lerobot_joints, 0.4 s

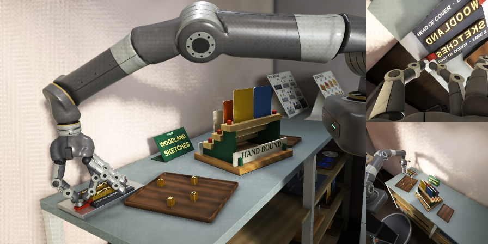R joints -18 77 -34 44 13 80 124, 798 69 935, -2 -1 -100, -90 -44 3, 6, tips 0 -16 175, 30 120 162, 0 14 178, -30 118 163. Torso joints 901. Base. Camera 293 763 1297, 27 -94 -21, -96 -26 -5
{"j1.pos": -17.8, "j2.pos": 77.0, "j3.pos": -33.7, "j4.pos": 44.3, "j5.pos": 12.7, "j6.pos": 79.7, "j7.pos": 124.2, "grip.pos": 4, "thumb_x.pos": 0.0, "thumb_y.pos": -15.5, "thumb_z.pos": 175.0, "index_x.pos": 30.3, "index_y.pos": 119.6, "index_z.pos": 161.6, "middle_x.pos": 0.0, "middle_y.pos": 14.1, "middle_z.pos": 177.7, "ring_x.pos": -30.3, "ring_y.pos": 118.0, "ring_z.pos": 162.8, "t1.pos": 900.9, "forward.pos": 0.0, "left.pos": 0.0, "turn_left.pos": 0.0}

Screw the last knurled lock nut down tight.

{"j1.pos": -18.4, "j2.pos": 73.9, "j3.pos": -34.4, "j4.pos": 45.7, "j5.pos": 11.4, "j6.pos": 82.1, "j7.pos": 123.2, "grip.pos": 28, "thumb_x.pos": 0.0, "thumb_y.pos": -34.1, "thumb_z.pos": 175.8, "index_x.pos": 30.3, "index_y.pos": 124.6, "index_z.pos": 157.6, "middle_x.pos": 0.0, "middle_y.pos": 31.4, "middle_z.pos": 178.0, "ring_x.pos": -30.3, "ring_y.pos": 124.1, "ring_z.pos": 157.1, "t1.pos": 901.0, "forward.pos": 0.0, "left.pos": 0.0, "turn_left.pos": 0.0}
